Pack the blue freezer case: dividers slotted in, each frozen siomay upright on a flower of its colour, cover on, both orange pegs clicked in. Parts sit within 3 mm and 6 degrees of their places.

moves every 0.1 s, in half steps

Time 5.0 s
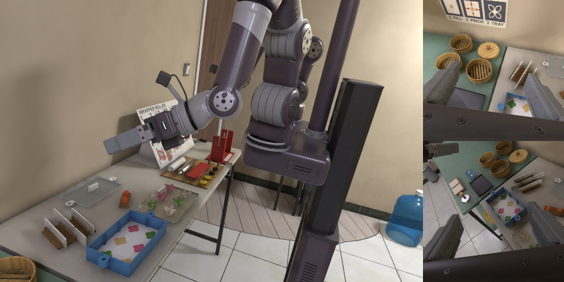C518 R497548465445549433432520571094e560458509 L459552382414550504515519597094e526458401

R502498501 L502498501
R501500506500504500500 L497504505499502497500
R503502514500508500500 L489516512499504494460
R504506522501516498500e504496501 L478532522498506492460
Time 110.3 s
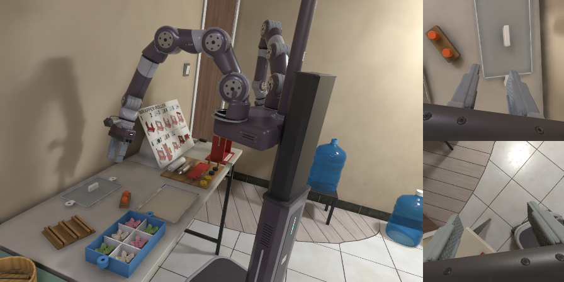C518 R593586628539589523551500414094e572466609 L421612491482595475420501560041e464495499

hold
hold
hold
L492508494499496502500
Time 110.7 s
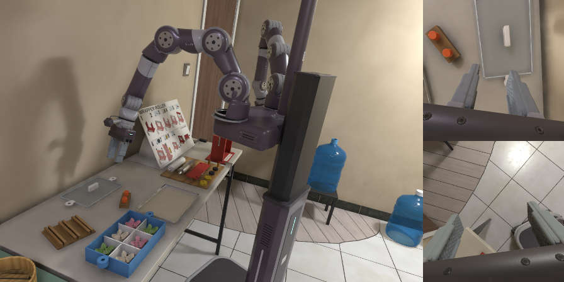C518 R593586628539589523550500414094e572466609 L421612490482595475420500560041e464495499

L479520488496490502500
L463536480494482506500
L454546475491476506500
L452550471491474506500
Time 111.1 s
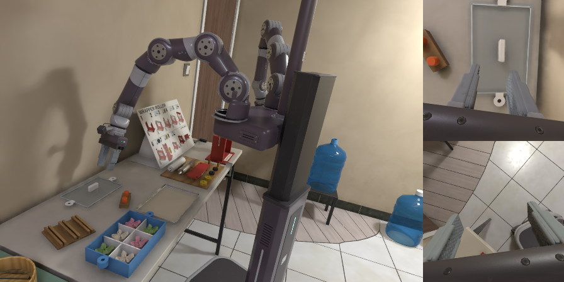C518 R593586628539589523551500414094e572466609 L413621486484593468412501547041e459505499

L456546473491476506500
L466534480494482506500
L477520487495488504500
L490508493498494503500
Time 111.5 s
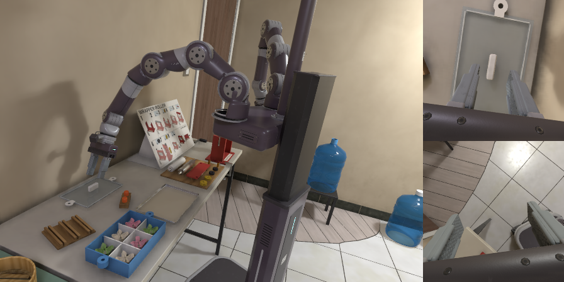C518 R593586628539589523551500414094e572466609 L406628482486591462407501536041e454518499

L498502499
L501498498499500502500
hold
hold
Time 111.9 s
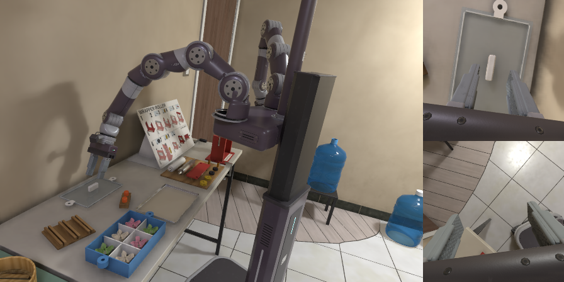C518 R593586628539589523550500414094e572466609 L406628482485591461407500536041e454519499

L503512495
L505524489
L503532488
L501536488
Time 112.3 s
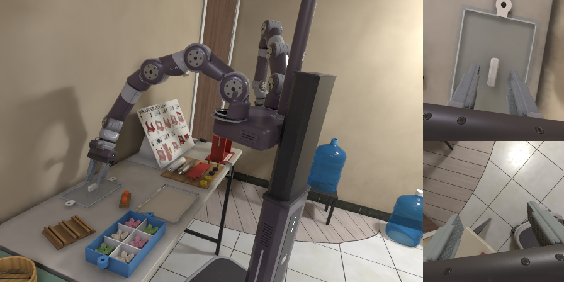C518 R593586628539589523551500414094e572466609 L406634480486591461407500536041e454523498

L498532489
L497524491
L499512494
hold
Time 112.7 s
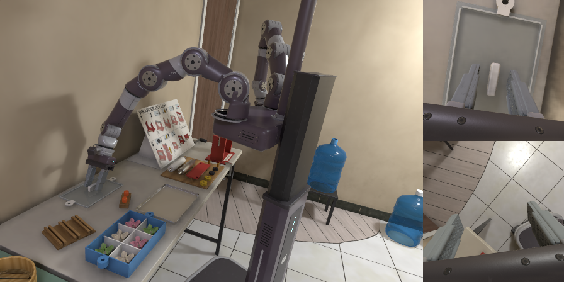C518 R593586628539589523551500414094e572466609 L406639478485591461407500536041e453528497

hold
hold
L501498498500500500460
hold
hold
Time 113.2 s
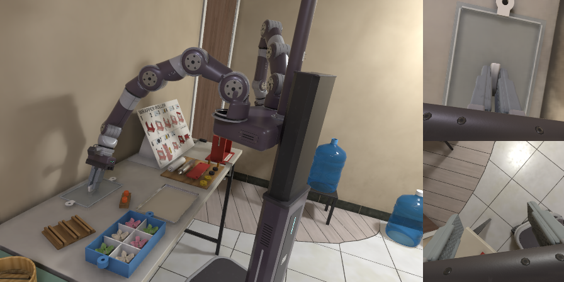C518 R593586628539589523551500414094e572466609 L406639478485591461407500536011e453528496

hold
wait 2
L502482501
L503462499
L506440494
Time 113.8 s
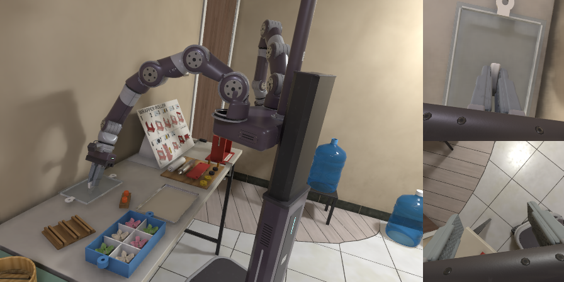C518 R593586628539589523550500414094e572466609 L406634478485591461407500536011e453525496

L515428484
L535434458500498500500
L555452431
L567472417
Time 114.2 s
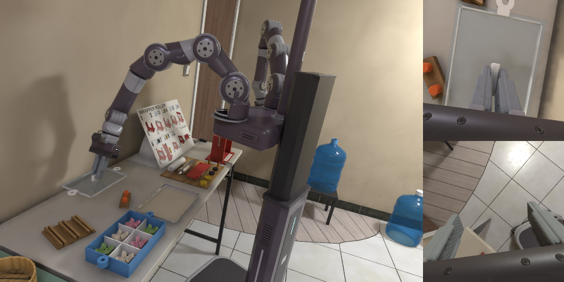C518 R593586628539589523550500414094e572466609 L414622468485591462407499535011e458510491

L570488412498498499500
L571496411
L570498412498498499500
L569498414
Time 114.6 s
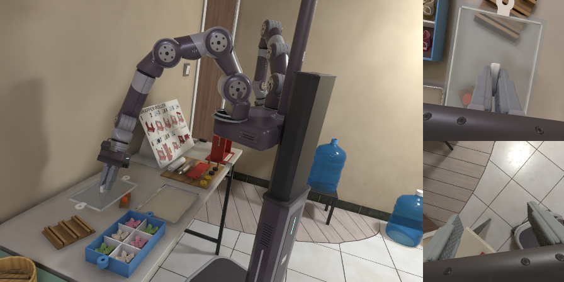C518 R593586628539589523550500414094e572466609 L429621449486591461406500535011e466505479

L570498412
L572498413497498501500
L573498412
L572500409
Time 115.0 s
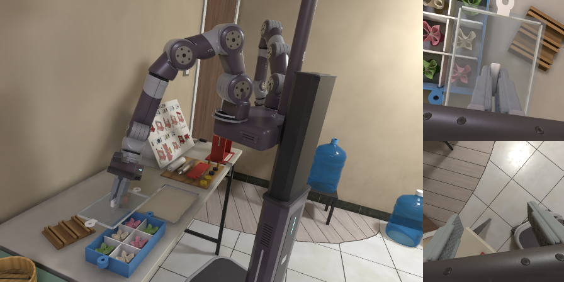C518 R593586628539589523550500414094e572466610 L444621431485591461406499534011e477505467

L570500412498498499500
L563504424
L553506434e533508462
L536510452e518510469
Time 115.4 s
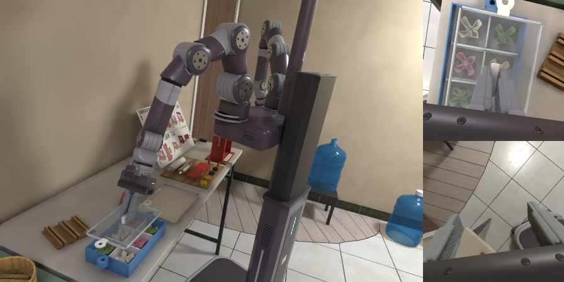C518 R594586628539589523550500414094e572466609 L457623416486591461406500533011e487506458

L523512472e510512481
L511508488
L502500497
hold
hold
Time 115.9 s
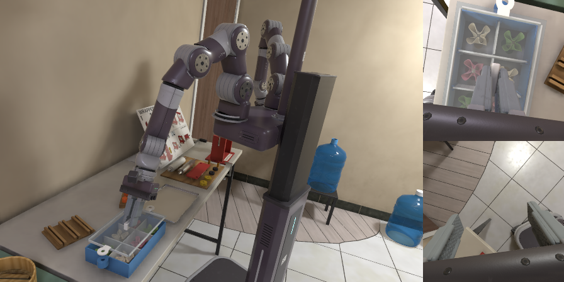C518 R593586628539589523551500414094e572466609 L459624413486591461406500533011e488508455

hold
hold
hold
L501498503
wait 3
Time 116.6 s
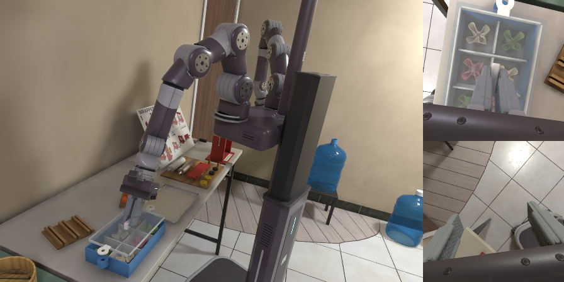C518 R593586628539589523551500414094e572466609 L459624414486591461406500533011e488508455

L501500498
L502504497502498501500
L502506497503498499500
L502508497
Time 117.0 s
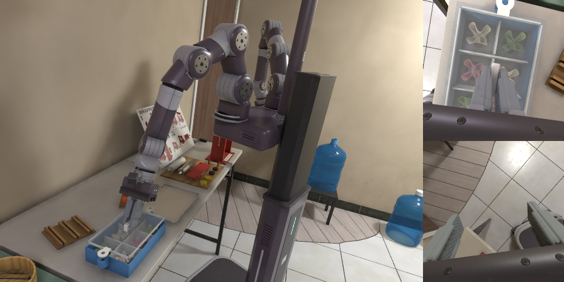C518 R593586628539589523551500414094e572466609 L459625413487591462405500532011e487508454

L501508498
L500508500
L500508500
L502508501
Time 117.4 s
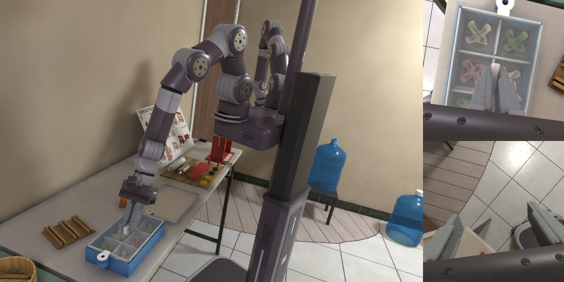C518 R593586628539589523551500414094e572466609 L459628413487591462405500532011e487510454

L502508501
L502508501
L502506501
hold
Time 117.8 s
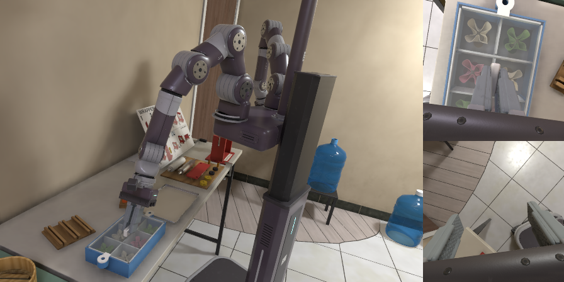C518 R593586628539589523551500414094e572466609 L459629413487591461405500532011e487512454

hold
L502498501
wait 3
L500498500500500500521
hold
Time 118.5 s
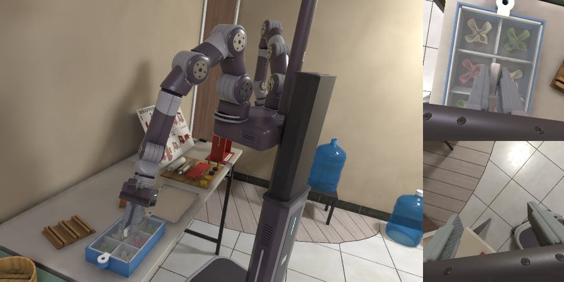C518 R593586628539589523551500414094e572466609 L459629413487591461405500532031e487512454

hold
hold
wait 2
L502486501
L501470503
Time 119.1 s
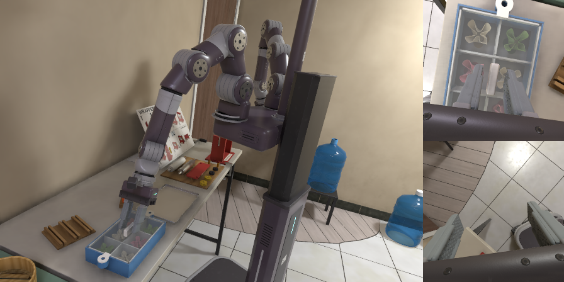C518 R593586628539589523551500414094e572466609 L459627413487591461405500532032e487511454

L497454515
L492448531503500499500
L480456559503502499500
L472470582503504499500
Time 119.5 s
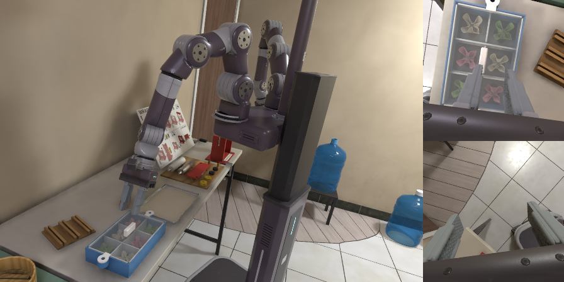C518 R594586628539589523551500414094e572466609 L456618422486592462406500533032e486501458

R500500500 L469486594
L465494599503504499500
L465500599503504499500
L465504599503504499500
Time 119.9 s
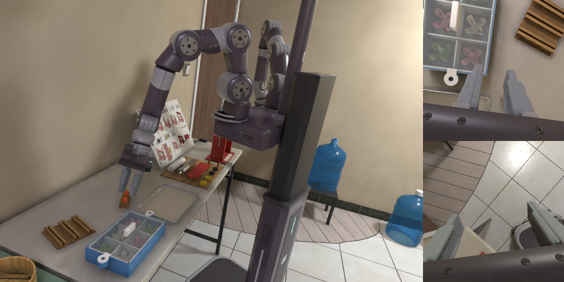C518 R593586628539589523551500414094e572466609 L448616443486592463407500536032e480498471

L467512596503504499500
L467520593504504501500
L475532574
L482542553503502499500
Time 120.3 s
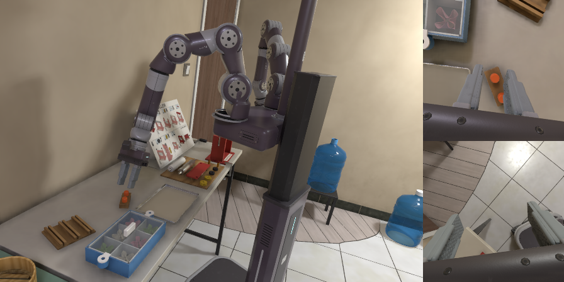C518 R593586628539589523551500414094e572466609 L442622460486592464407500537032e473501482

L489540531
L497528512
L501514503502502501500
hold
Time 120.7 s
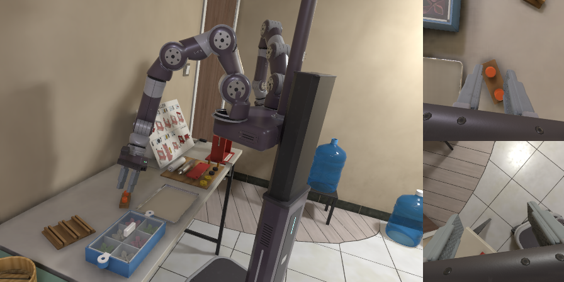C518 R593586628539589523551500414094e572466609 L441627463486593465408500538032e471507485

R503500499
hold
L503502499
L503510499
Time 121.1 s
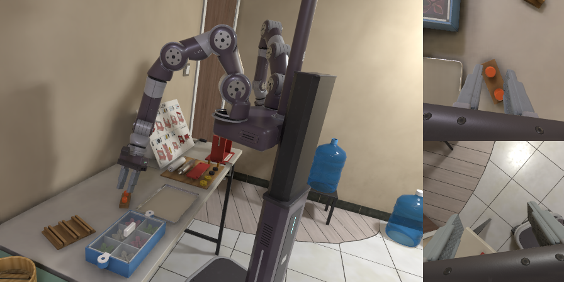C518 R593586628539589523550500414094e572466610 L441628463485593465408500539032e471507485

L503520499
L502528497
L502534494
L500528493
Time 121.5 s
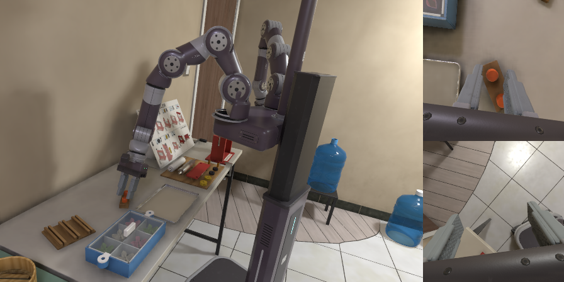C518 R593586628539589523551500414094e572466610 L441634462486593465408500538032e470513484

L500520493
L501508496
L501502498
hold
hold
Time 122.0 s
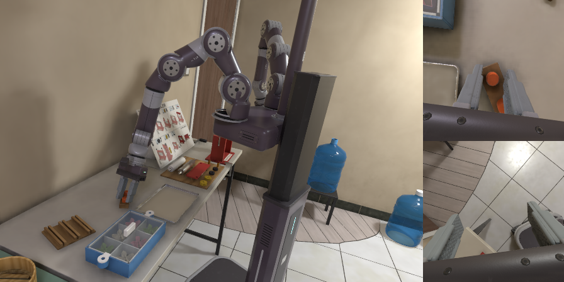C518 R593586628539589523551500414094e572466610 L441636462485593465408500539032e470516484

L501498498500500500468
hold
hold
hold
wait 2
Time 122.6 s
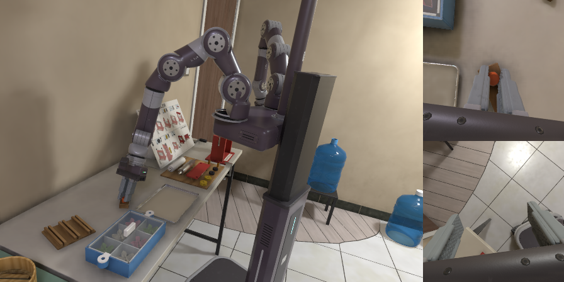C518 R593586628539589523551500414094e572466610 L441636462485593465408500539016e470516483

L501486498
L503470499
L503452499
L508440496500498500500
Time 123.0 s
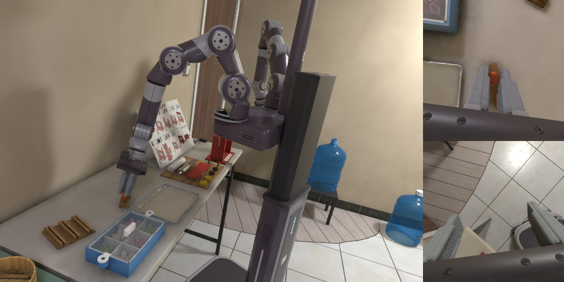C518 R593586628539589523550500414094e572466610 L441629462485593466408499539016e471510483

L523432484500492500500
L542432470500486500500
L562450457499480497500
L575476449499476497500
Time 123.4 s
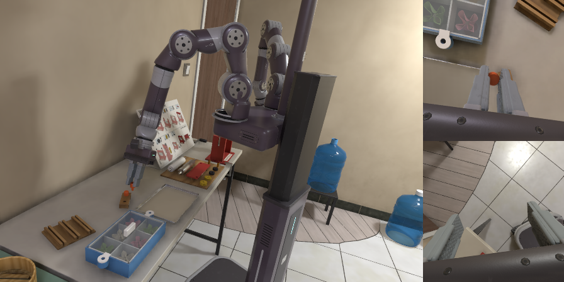C518 R593586628539589523550500414094e572466610 L451617455489593464404500528016e477497480

L578494444498474499500
L575506444498474499500
L565516452498478499500
L552522465500482500500e510516473
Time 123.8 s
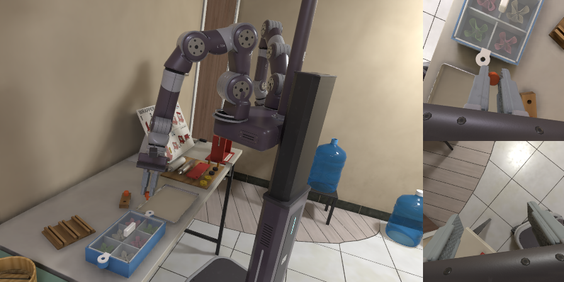C518 R594586628539589523550500414094e572466610 L465619445495593463401500511016e485498474

L532522478500488500500e496518481
L516520491e494518491
L507512497
hold
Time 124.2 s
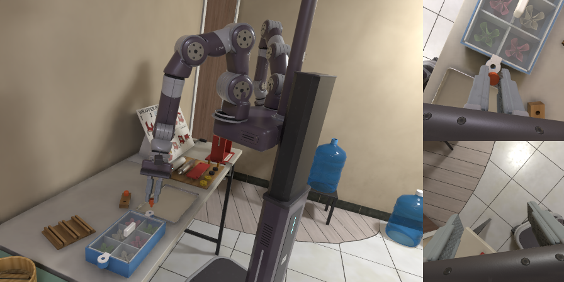C518 R593586628539589523551500414094e572466609 L469622443497593463400500507016e485501471

hold
hold
L499500497
L499504494
L498506492
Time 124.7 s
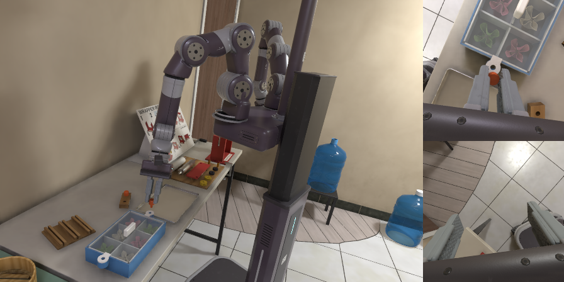C518 R593586628539589523551500414094e572466609 L469623442497593463400500507016e485501470

L499504490e491504492
L501502491e489502491
L503504492
L501506491
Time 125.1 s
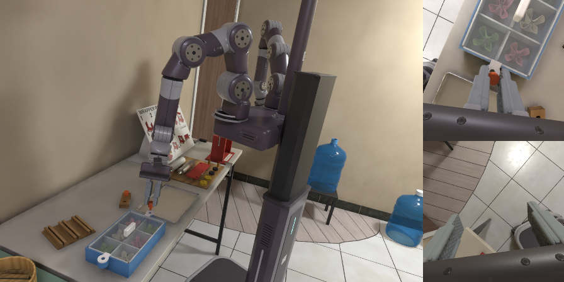C518 R593586628539589523550500414094e572466610 L468624440497593463400500507016e483502468

L501506491
L500506493
L499506497
L500508500
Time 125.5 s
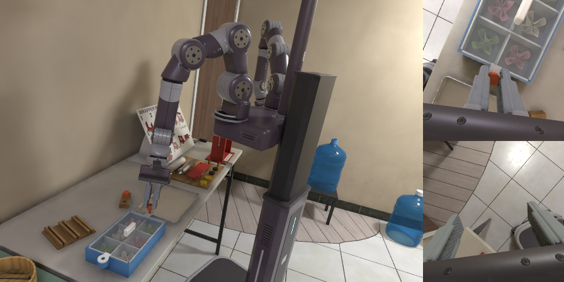C518 R593586628539589523550500414094e572466610 L468625439497593463400500507016e483504467

L500508500
L500506500
hold
hold
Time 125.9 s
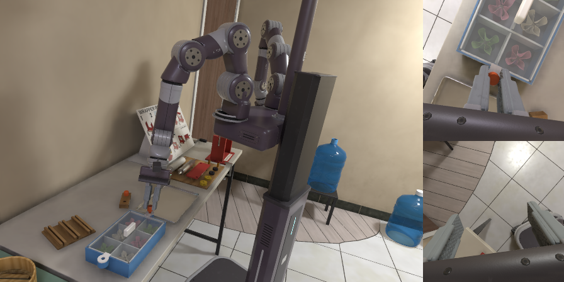C518 R594586628539589523550500414094e572466610 L468627439497593463400500507016e483505467

L501508498
L501512498
L501512498
L501512498
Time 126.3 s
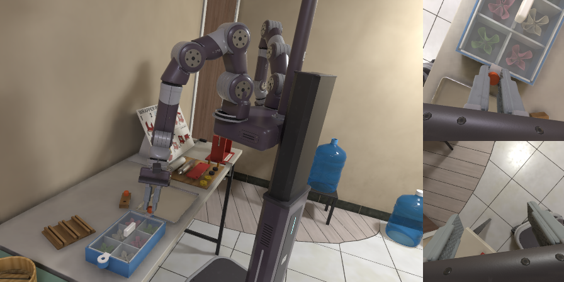C518 R594586628539589523550500414094e572466610 L468628439497593463400500507016e483506467

L499514497
L499516494
L499518494
L499520494
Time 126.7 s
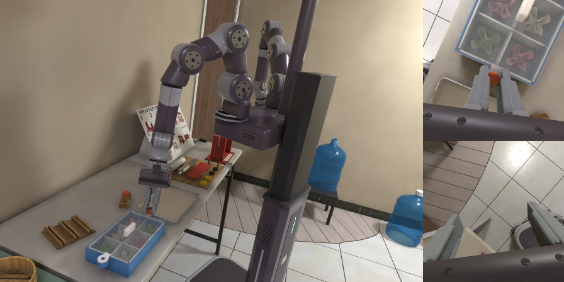C518 R594587628539589523550500414094e572466610 L468629439497593463400500507016e483507467

hold
hold
L499508497
L500502500
L502500501
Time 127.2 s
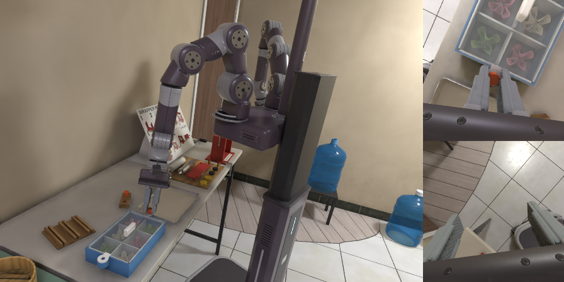C518 R594586628539589523551500414094e572466610 L468629439497593463400500507016e483507467

L502500501500500500515
hold
hold
hold
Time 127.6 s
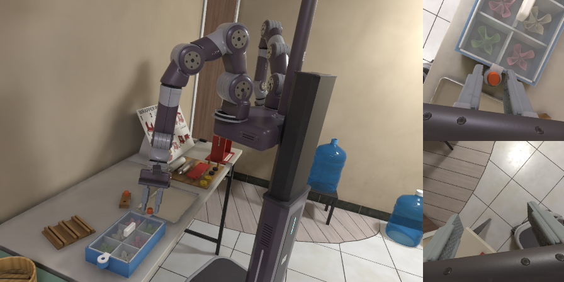C518 R593586628539589523551500414094e572466610 L468629439497593462400500507031e483507467

hold
hold
L501484498
L499466502
L489450517500508500500
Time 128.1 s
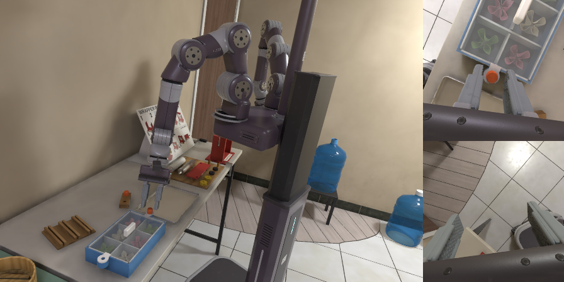C518 R593586628539589523550500414094e572466610 L468624440497593463400500508031e483504468

L474446536500516500500
L458458556498526499500
L444474571498534499500
L436490578497538501500
